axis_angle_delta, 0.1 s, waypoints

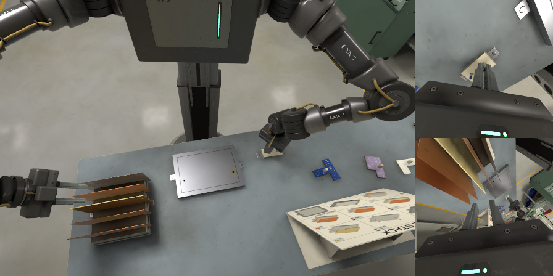R 535 -287 1103, -23 58 -78, -95 5 32, 26. L 257 310 866, 0 0 -100, -68 -73 -1, 5. Base. Camera 711 63 1717, -51 -1 -86, -3 100 0

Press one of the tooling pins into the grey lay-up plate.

right position: -0.1 0.0 0.1; rotation: -0.23 0.58 -0.78 29.8
left position: 1.1 -2.9 2.3; rotation: 0.07 0.06 1.00 0.5; gripper: 0.0
base: 0.0 0.0 0.0
